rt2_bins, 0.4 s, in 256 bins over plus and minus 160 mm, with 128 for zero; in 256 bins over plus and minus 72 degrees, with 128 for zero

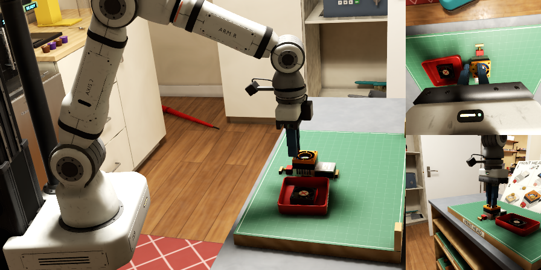R 576 -17 104, 0 0 -100, 24 97 0, 18. Camera 549 -1164 685, -14 90 -42, 99 9 -12

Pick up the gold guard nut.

0 128 128 124 128 128 128 255
